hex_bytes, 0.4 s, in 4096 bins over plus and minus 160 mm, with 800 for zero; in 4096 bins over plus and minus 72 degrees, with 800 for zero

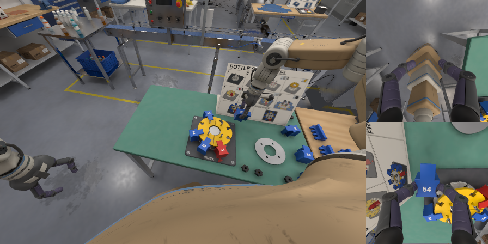R 310 499 415, 0 100 0, -28 0 -96, 32, tips 0 -25 145, 0 24 146. L -412 468 84, 0 100 0, 29 0 96, 47, tips 0 32 146, 0 -32 146. Base. Head -17 54. Camera 621, 0 82 58, 100 0 0

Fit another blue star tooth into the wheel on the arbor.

3B39B85BF8048048D7DDD8008167F38007D37E68087FE8048008008009F8800800800800800800800800800800800
